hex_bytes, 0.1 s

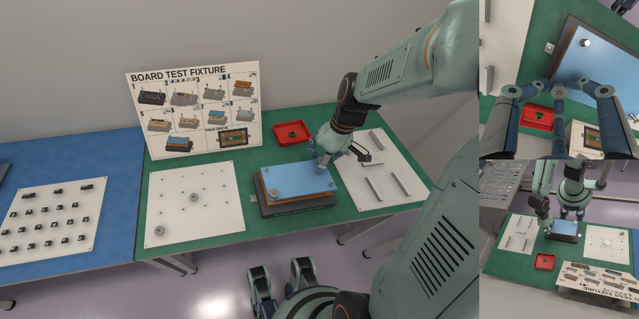R 252 528 355, 0 100 0, -100 0 -7, 35, tips 0 -25 147, 23 13 147, -22 13 147. Base. Head -10 56. Camera 643, 0 83 56, 100 0 0

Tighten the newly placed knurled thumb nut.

8008008007E67FA549C0B800800800800800800800800800800800800800800
